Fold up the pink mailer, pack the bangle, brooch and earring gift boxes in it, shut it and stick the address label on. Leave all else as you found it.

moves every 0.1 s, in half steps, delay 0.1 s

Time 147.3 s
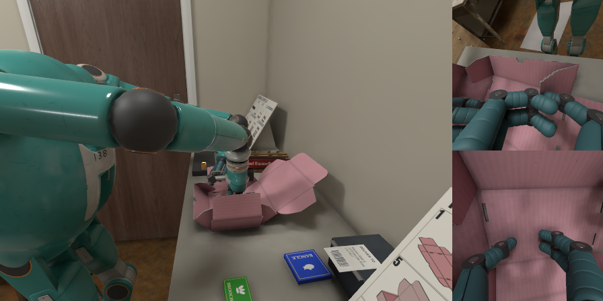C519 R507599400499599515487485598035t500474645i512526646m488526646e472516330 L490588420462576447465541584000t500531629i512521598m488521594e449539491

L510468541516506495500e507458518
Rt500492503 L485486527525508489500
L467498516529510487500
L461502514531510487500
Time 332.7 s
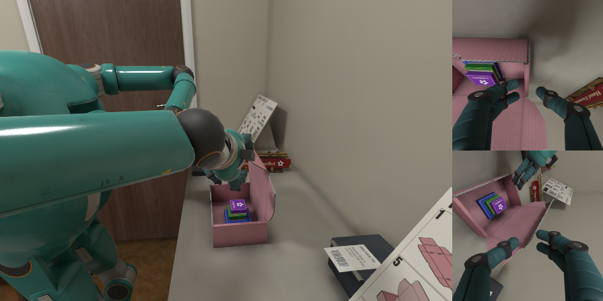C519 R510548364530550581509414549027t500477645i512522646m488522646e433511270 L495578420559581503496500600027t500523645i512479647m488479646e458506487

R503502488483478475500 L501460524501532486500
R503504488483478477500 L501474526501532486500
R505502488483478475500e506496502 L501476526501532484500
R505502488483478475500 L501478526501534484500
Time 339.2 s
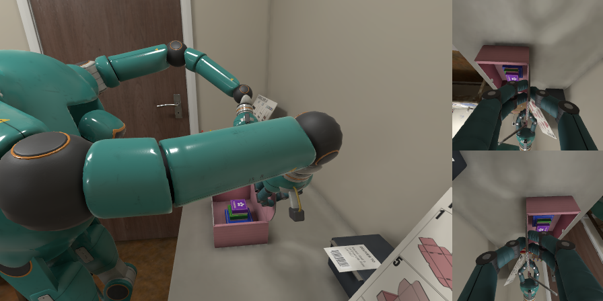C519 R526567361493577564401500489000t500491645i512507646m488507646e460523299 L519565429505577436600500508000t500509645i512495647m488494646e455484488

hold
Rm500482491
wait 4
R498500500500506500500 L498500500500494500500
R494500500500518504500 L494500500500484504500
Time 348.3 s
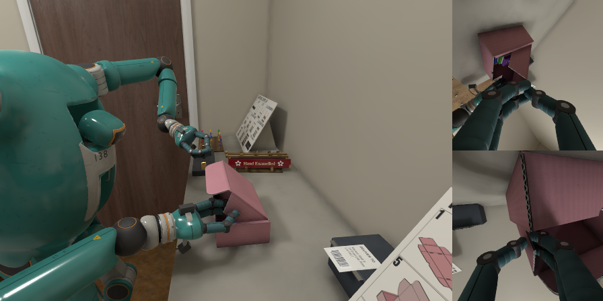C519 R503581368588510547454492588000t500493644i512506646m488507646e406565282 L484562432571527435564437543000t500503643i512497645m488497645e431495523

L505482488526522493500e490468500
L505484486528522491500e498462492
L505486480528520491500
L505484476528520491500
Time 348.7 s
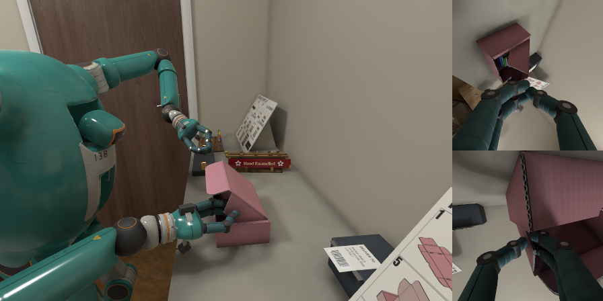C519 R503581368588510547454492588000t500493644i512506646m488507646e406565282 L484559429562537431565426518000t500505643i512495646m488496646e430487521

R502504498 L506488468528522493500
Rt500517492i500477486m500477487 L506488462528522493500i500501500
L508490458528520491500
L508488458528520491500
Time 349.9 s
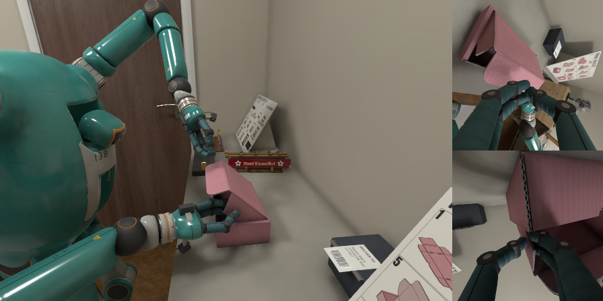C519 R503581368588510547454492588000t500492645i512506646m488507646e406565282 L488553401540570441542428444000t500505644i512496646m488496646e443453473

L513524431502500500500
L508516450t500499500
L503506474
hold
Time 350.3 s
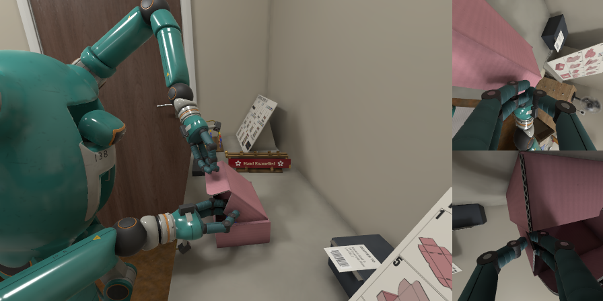C519 R503581368588510547454492588000t500492645i512506646m488507646e406565282 L491558385539571442541430441000t500504644i512496646m488496646e447455456

L502500500
Li500501500
L500502500
L498510500498500500500
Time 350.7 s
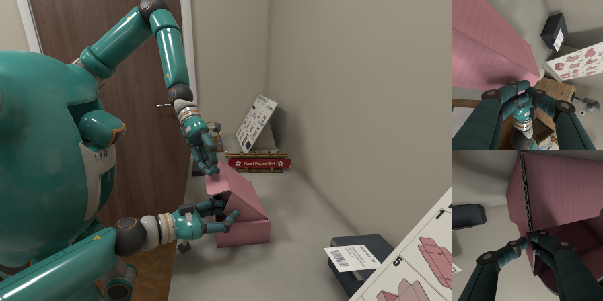C519 R503581368588510547454492588000t500492645i512506646m488507646e406565282 L491558384540571442540430441000t500504644i512495646m488496646e447455455

L498520500498500498500i500502499e508512492
L498524500498500498500e509514488
L500522500
L502512502498498500500
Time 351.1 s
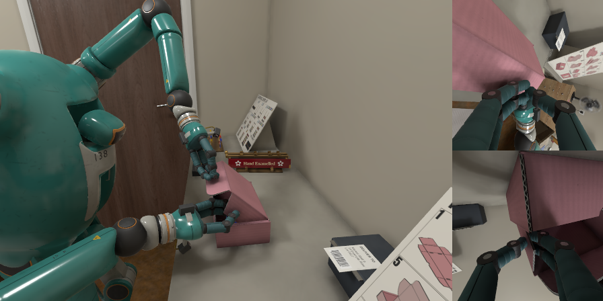C519 R503581368588510547454492588000t500492645i512506646m488507646e406565282 L491562384540570441540429442000t500504644i512496646m488496646e449458454

L500506502
Ri500477485m500477486
hold
Rt500513494i500482489m500482490
Rt500504498i500494497m500494497
Rt500499500i500501500m500501500
Rt500498500i500502500m500502500
Rt500497500i500503500m500503500
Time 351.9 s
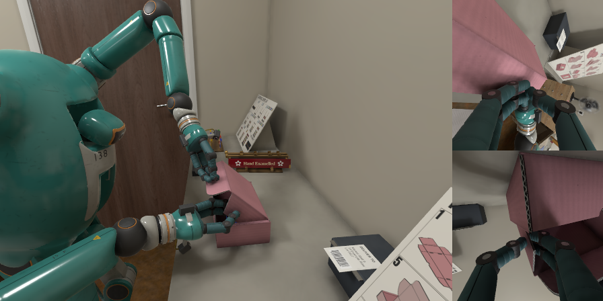C519 R503581368588510547454492588000t500491645i512507647m488509646e406565282 L491563384541570441540428443000t500504644i512496646m488496646e449459454

Rt500496500i500504500m500504500
Rt500492500i500508500m500506500
Rt500494501
Ri500505500
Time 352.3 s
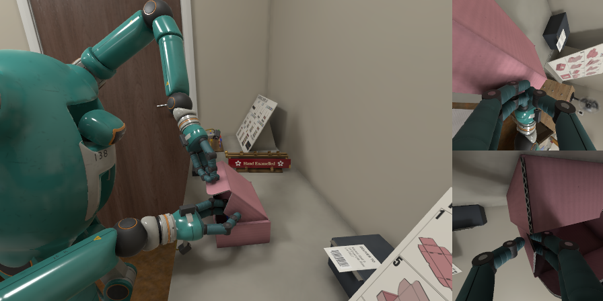C519 R503581368588510547454492588011t500485645i512512647m488514646e406565282 L491563384541570441540428443000t500504644i512496646m488496646e449459454

hold
hold
hold
R476496499500498500500t500492500i500509500m500508500
R454492492t500483500i500517500m500517500
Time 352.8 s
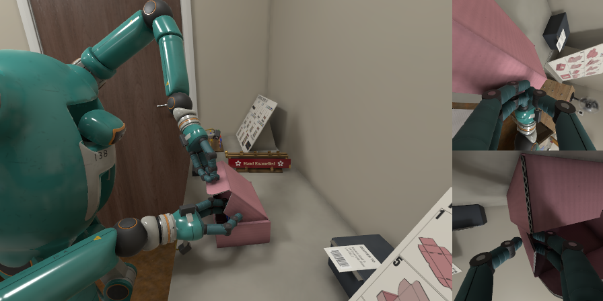C519 R502581368588510547454492588016t500483646i512516647m488516646e406565282 L491563385541570441540428443000t500504644i512496646m488496646e449459454

R452488462500496500500t500476500i500524500m500524500
R463486432t500473500i500527500m500528500
R482482415500496502500t500474500i500527500m500527500
R504476414498496508500
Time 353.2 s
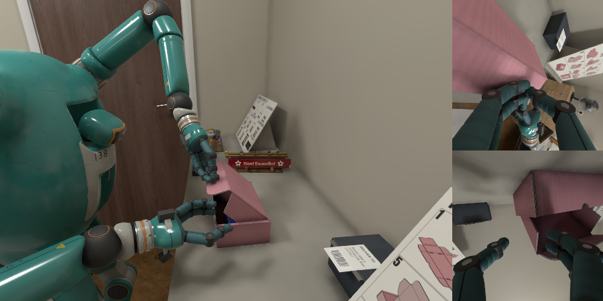C519 R493578358586511549452492587068t500457646i512541647m488542647e396560275 L491563384541570441540428443000t500504644i512496646m488496646e449459454

R521468443493492518500
R531464479491490528500
R536464498488490531500
R534464504486490531500
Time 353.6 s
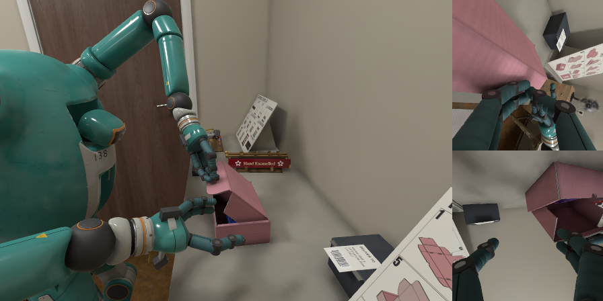C519 R498572348580526554447488584095t500443646i512556647m488556647e402537264 L491563384541570441540428443000t500504644i512496646m488496646e449459454

R528468503489490527500e568390503
R524474503491492524500
R520478505493492522500
R520478505493492520500
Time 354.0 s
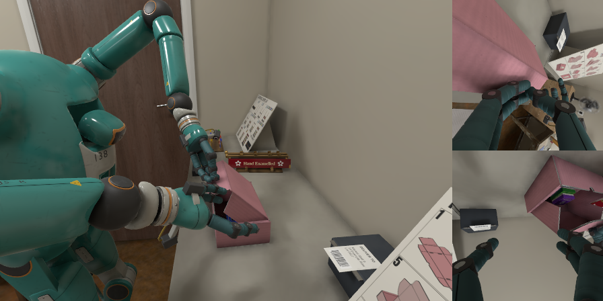C519 R503566350570545556444484582096t500443646i512556647m488556647e418512263 L491563385541570441540428443000t500504644i512496646m488496646e449459454

R518480505493492520500e533440518
R518480505493494518500
R516482505495494518500
R516482507495494518500
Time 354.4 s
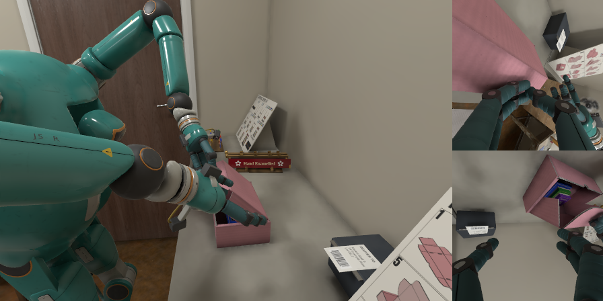C519 R507562350560556557443481580096t500443646i512556647m488556647e425499267 L491563384541570441540428443000t500504644i512496646m488496646e449459454

R518480507493494516500
R516482507493492516500
R516482507495492518500
R519480513493492522500e527500515
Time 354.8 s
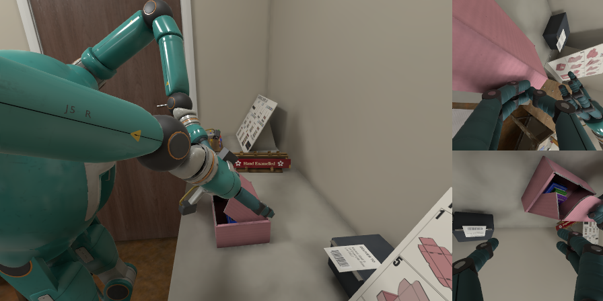C519 R511558351550565557441477578096t500443646i512556647m488556647e431489272 L491563385541570441540428443000t500504644i512496646m488496646e449459454

R525476521491490528500
R524482539488486531500
R523490565488486531500
R520504583488488533500
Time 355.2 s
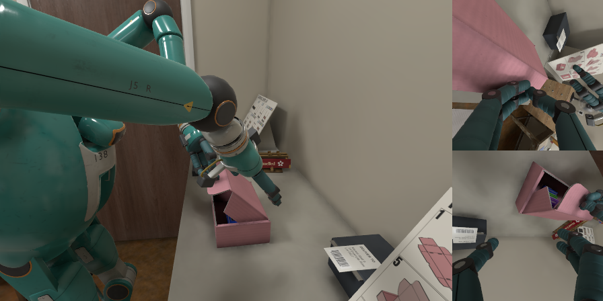C519 R515554358530578555440471575096t500443646i512556647m488556647e440489277 L491563384541570441540428443000t500504644i512496646m488496646e449459454

R518512593488488533500e590504594
R515518597486488531500
R515518599486488531500
R517520599488488531500
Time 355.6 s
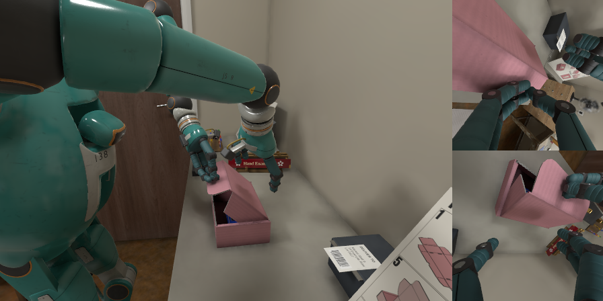C519 R518558378505587549442463572096t500443646i512556647m488556647e459491297 L491563384541570441540428443000t500504644i512496646m488496646e449459453

R517524597488488531500e557532643
R512542579491490526500e540540630
R506570548493494514500e522550585
R497584520496498506500e510550539
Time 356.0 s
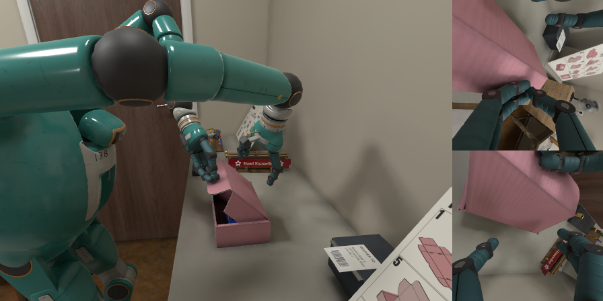C519 R521565396482589541444456570096t500443646i512556647m488556647e472498326 L491563385541570441540428443000t500504644i512496646m488496646e449459454

R492564504e504534506
R492534498e498514492
hold
hold
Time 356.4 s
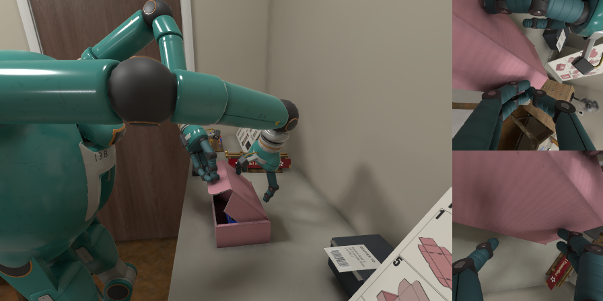C519 R519577397480589540444456571096t500443646i512556647m488556647e473506330 L491563384541570441540428443000t500504644i512496646m488496646e449459454

R500502500
hold
R500504500500500500500i500499500 L498504500
R500506498 L494510498498496498500
R500506498 L492516498496492496500
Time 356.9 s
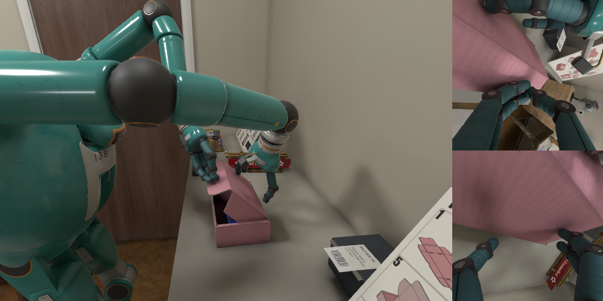C519 R519577397480589541445456571096t500443646i512557647m488556647e473506330 L491563384541569441540428444000t500504644i512497646m488496646e449459454

R500506498 L490516498494492496500
R500508500 L488518497492490494500
R500508502 L488520499490486492500
R502508500 L490522500488484491500
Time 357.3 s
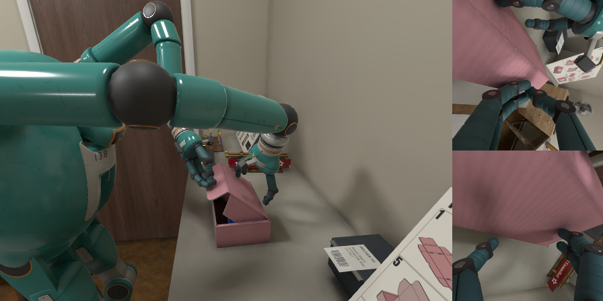C519 R519579397480589540445456571096t500443646i512556647m488556647e473507330 L489567384549564441541424450000t500505645i512497645m488496646e450461449

R502508500 L496522498486482489500e522542491
R500510500 L498522498487480487500e528556501
R500508502 L500522500487478485500e530562507
R500506500i500498500 L504520500489478485500e526564503
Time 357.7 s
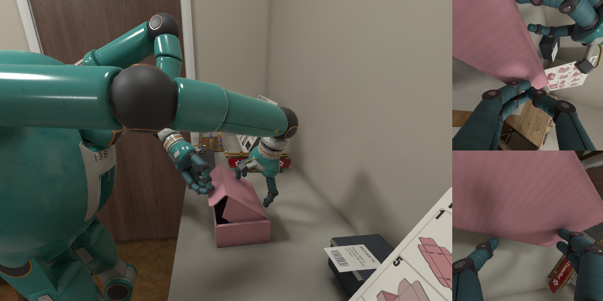C519 R519581397480589541445456571096t500443646i512557647m488556647e473508330 L488571384562554443540416463000t500505645i512497645m488496646e455470446

L506520500489480485500i500499500e520562491
R500504500 L510518500487484483500e520566495
R500504500 L512520503485492481500i500499501e521578517
R500506500 L516522505485498479500e521582531
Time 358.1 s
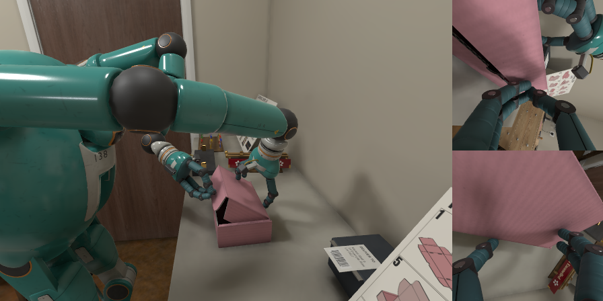C519 R519581397480589541445456571096t500443646i512556646m488556647e473509331 L489575384574541448534409476000t500505645i512498645m488496646e459483446

Rt500500499 L520518505487498481500t500499499e515572531
R498506500 L516518505489498487500i500498501e509558524
R498508500 L512516505492500492500t500499499e505544522
L512512505e503528516
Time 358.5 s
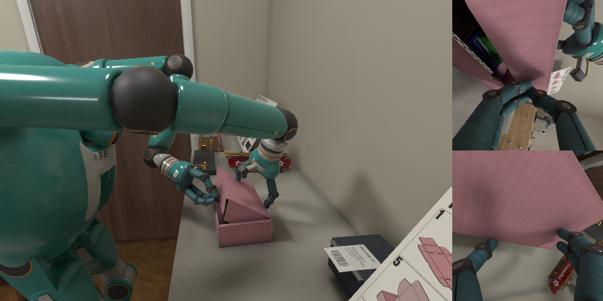C519 R519582397481589541444456570096t500443645i512556646m488556647e473509331 L491578384579528445523404484000t500505644i512498645m488496646e463498451

R500508500 L508506502500500498500e502514508
hold
Rt500501501 Lt500499500
R498504500
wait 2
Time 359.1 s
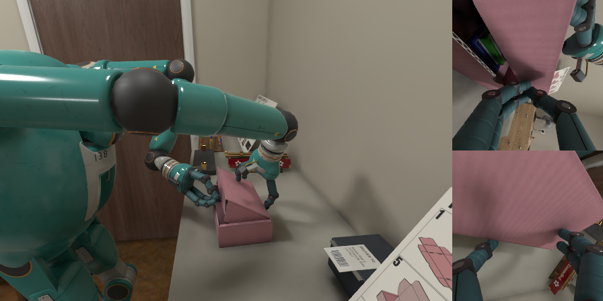C519 R519582397480589541444456570097t500443645i512557646m488556647e473509331 L492579385579526445522404485000t500505644i512497645m488496646e463502453

R502508502500498500500i500497501 L510500500500498500500
R506512504500496500500 L512502501500496500500e501512514
R504516502 L508504500e501520520
R500518502 L504504502e501518518
R498516502i500495501 L502500502
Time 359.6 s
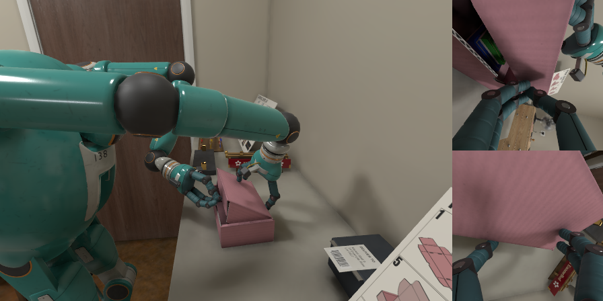C519 R520584398480589541443455569097t500443646i512558646m488556647e473511333 L492580384580527446522404485000t500505644i512496646m488496646e463504455

R498518502498500500500 L502500500
R498518500i500493502 L502498500
R498520502i500492502 L502500500
R498520502i500490502 L500498500i500503499
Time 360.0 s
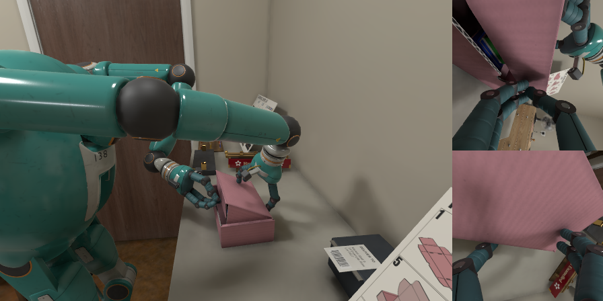C519 R520585398479589541443455569098t500443646i512560646m488556647e473512334 L492581384580527446522404485000t500505644i512493647m488496646e463505456

R498522502i500493502m500499500 L500498500
R498522502t500504500m500497500 L500496500
R498522500t500508501i500491502m500494501 L500494500
R498520502t500511501i500487502m500492501 L496492498
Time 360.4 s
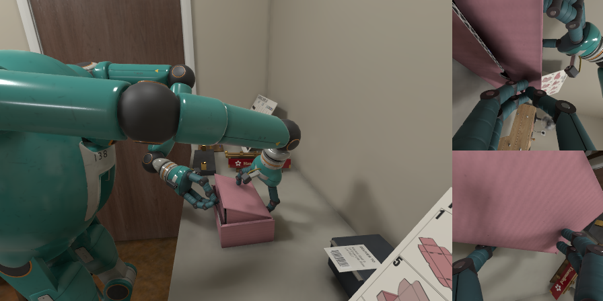C519 R520587398479589541443454569098t500443646i512562646m488555647e473514334 L490581384580527446522404485000t500505644i512493647m488496646e463506456

R498522502 L490488498
R496522504t500507500i500487502 L482482497
R498516502496500498500t500503500m500500499 L476478501i500503499
R498508500490492494500t500499500i500494501m500502500 L471474521
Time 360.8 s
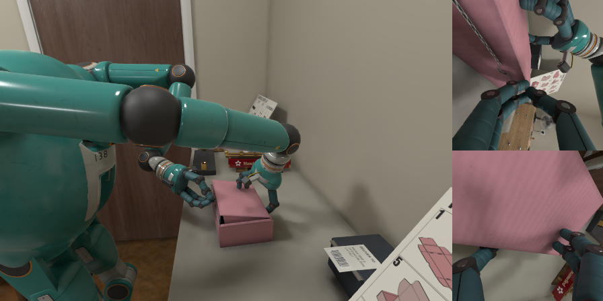C519 R520590398479589541443455569085t500451646i512557647m488549647e473515335 L487579384580527446522404485000t500505644i512495646m488496646e463505456

R494504500483482487500t500497500i500495500m500503500 L472472541
R492500500479478483500t500496500i500496500m500503500 L478472549e499474530
R488502497479476483500t500493499i500499500m500506499 L486476543e497474528
R488502495481474483500i500499500 L495484524e497484518
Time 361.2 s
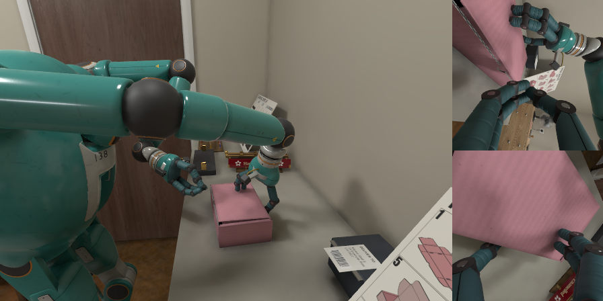C519 R519590398482594530433466566088t500449646i512557646m488553647e473512337 L481573391580527446522404485000t500505644i512495646m488496646e463500461

R490502494483474483500m500504499 Le498496506
R494508494488484489500t500498500m500501500 L500502500
R496510496i500496501
R498500496i500494502m500498501e500488500
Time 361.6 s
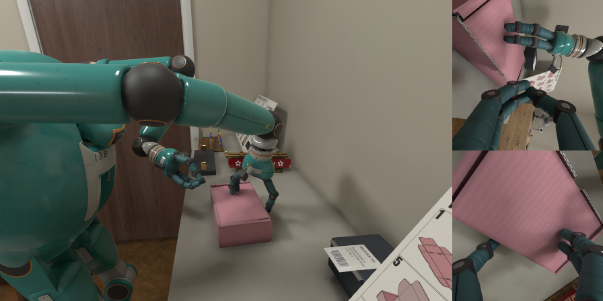C519 R518589397487598518421479557098t500444645i512560645m488558646e473507338 L481571394580526446522404485000t500505644i512495646m488496646e463498463

R496488496
R500470498i500493502m500498501
R502458500i500497500
R500472502i500501500
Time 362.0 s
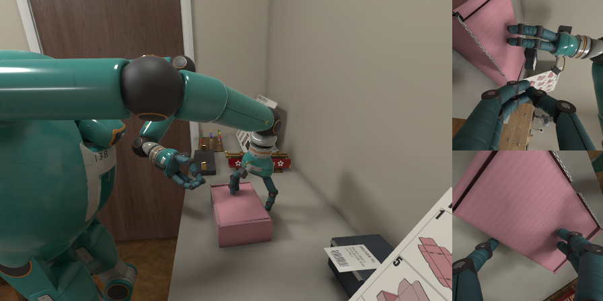C519 R517586396488598517420480557095t500443646i512555647m488556647e474504337 L481571394580526446522404485000t500505644i512495646m488496646e463498463

Ri500502499
hold
hold
R504478496t500504500i500496500m500497500 L508484510
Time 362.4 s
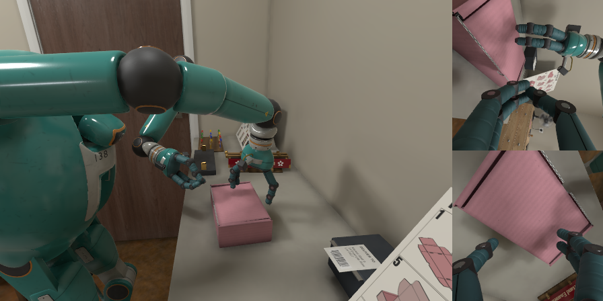C519 R517582397488598517420481557096t500443646i512555647m488556647e473502337 L481571394580526446522404485000t500505644i512495646m488496646e463498463

R508452490t500512500i500488500m500489500 L517468523500498502500
R515426485500498498500t500512500i500488500e495456488 L525464531502494510500
R517418477498496494500t500509500i500488500m500489500e493448484 L529472531505490520500
R518434463497492482500t500505500i500488500m500489500e488448461 L527480527505488526500
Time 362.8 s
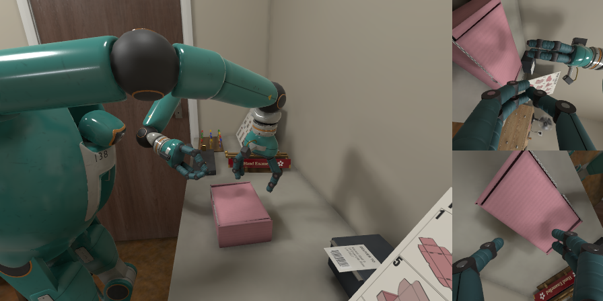C519 R520570394489598516419482556076t500453646i512545646m488547647e473497335 L485565399580531449527405485000t500505644i512495646m488496646e461491468

R514462451497486474500t500503500i500488500m500489500e483456443 L521490523505488528500
R511486444495484470500t500505500i500488500m500488500 L519496519507488530500
R509496446496484468500t500507500i500488500m500488500 L519498519507488530500
R508504448496484468500t500511500i500489500m500488500 L519500519507488528500e480446497
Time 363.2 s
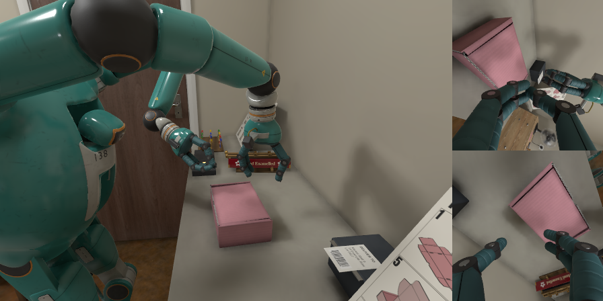C519 R523563383508599514412501548058t500458646i512532647m488535647e470487324 L489563404576550457548414485000t500505644i512495646m488496646e457477474

R508502448496482468500t500512500i500495500m500494500 L519502517507486528500
R508502448495482470500t500512500i500496500m500494500 L519502517507486530500
R508502448496484468500t500503499i500497499m500496499e472482451 L519500517507486530500
R506504448496484468500t500511497i500489497m500487497 L517502517507488530500
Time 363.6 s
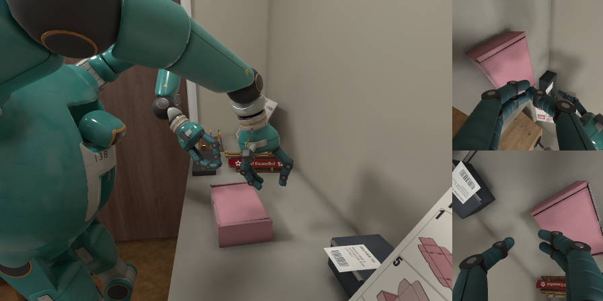C519 R526563372530595513410524536037t500471646i512524647m488526647e465483311 L493564408566567467567427487000t500505644i512495646m488496646e452466472

R506502450496484468500t500503500i500499500m500498500 L517502515507488528500
R508506448493484470500t500512497i500493498m500493498 L517504517509486530500
R508504450495484470500t500500501i500504501m500504501 L517502515507488528500
R506504460497488476500t500499501i500504501 L514500511505490522500
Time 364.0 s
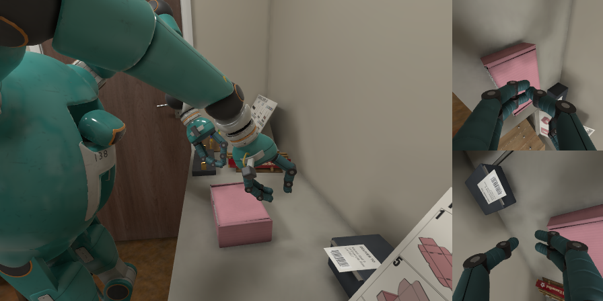C519 R528563361550585515414546523023t500479644i512518645m488519645e458481300 L497565412552582476583444491000t500505644i512495646m488496646e447456464

R503504474499492484500i500505502 L510500508503494516500
R505500482499492488500 L508500510503494512500e484484451
R505502480497494488500 L505504512505494512500e490492461
R503502480497494488500 L506502508504494510500e493496472
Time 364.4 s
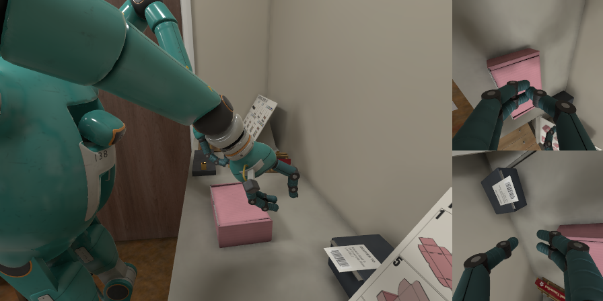C519 R529564355559579517420557517029t500476645i512523647m488522646e454483293 L498565414543588481589455495000t500505644i512495646m488496646e443450452

R503500480499494486500 L512496505502494508500e498500492
R503502478499494486500 L512500507504494510500e507506514
R503502480499492488500 L506504504501496514500e515514529
R505506480499492488500 L500508504501496514500
